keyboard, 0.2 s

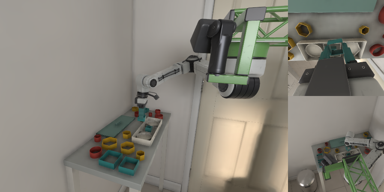R -1 342 827, -1 100 0, 17 0 98, 45. Camera 434, 1 25 97, 100 -4 0

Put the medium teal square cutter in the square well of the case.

> d27 f4 s21 e5 x3
